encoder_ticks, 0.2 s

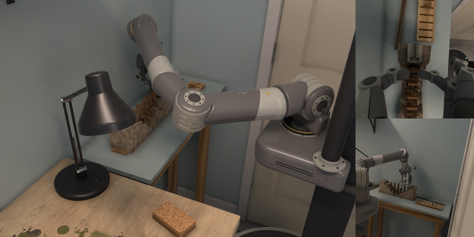R joints -54 91 -108 93 36 117 92, 636 -8 991, 0 -33 -94, -99 -11 4, 18, tips 0 -24 158, 30 94 176, 0 17 160, -30 95 176. Torso joints 737. Base. Camera -121 1131 1686, 43 -74 -52, -86 -51 3
1439,3081,819,3103,2453,3381,3094,18,0,-24,158,30,94,176,0,17,160,-30,95,176,737,0,0,2048

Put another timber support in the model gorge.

1439,3083,820,3104,2457,3380,3095,3,0,-20,155,30,94,176,0,10,156,-30,96,176,737,0,0,2048
